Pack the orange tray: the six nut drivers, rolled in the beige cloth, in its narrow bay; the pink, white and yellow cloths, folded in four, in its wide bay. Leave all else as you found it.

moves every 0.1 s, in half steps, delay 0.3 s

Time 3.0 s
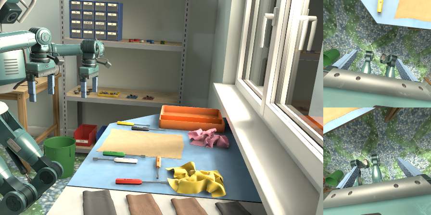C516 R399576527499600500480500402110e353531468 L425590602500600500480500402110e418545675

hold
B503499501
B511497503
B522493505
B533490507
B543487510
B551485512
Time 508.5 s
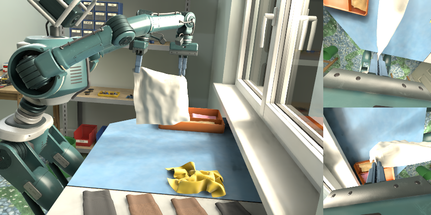C516 R527556568500600500400500507002e469511521 L481556571489599501493500400002e478520642

hold
hold
hold
hold
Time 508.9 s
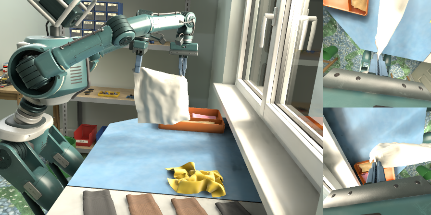C516 R527556568500600500400500508002e469511521 L481556571489599501493500400002e478520642

hold
hold
hold
hold
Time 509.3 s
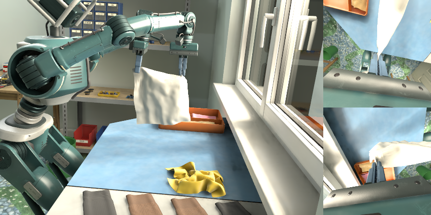C516 R527556568500600500400500508002e469511521 L481556571489599501493500400002e478520642

hold
hold
hold
hold
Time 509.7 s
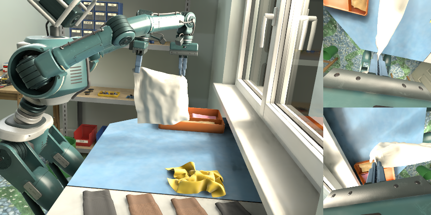C516 R527556568500600500400500508002e469511521 L481556571489599501493500400002e478520642

hold
hold
hold
hold
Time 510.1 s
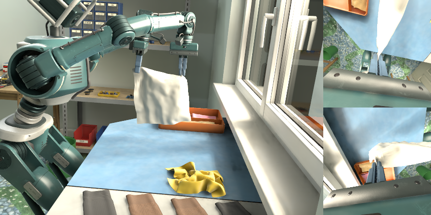C516 R527556568500600500400500508002e469511521 L481556571489599501493500400002e478520642

hold
hold
R501512504 L501512504e493492508
R500524507 L502524509e489490516
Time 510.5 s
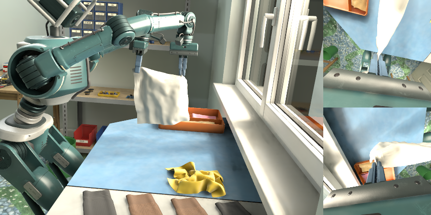C516 R527556568500600500400500508002e469511521 L481556571489599501493500400002e478520642

R499528508 L502528509e495502514
R500528503 L500528503e500508507
R500530493 L498530491502500499500
R500530480503500500500 L498530481504500499500
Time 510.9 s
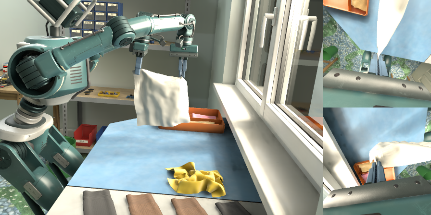C516 R527558569500600500400500508002e470512521 L481558572489599501493500400002e477519644

R499530468506500501500 L500532470504500499500
R499532463507500500500 L499532463504500499500
R498532461 L497532460504500499500
R497532460503500500500 L496534458504500499500
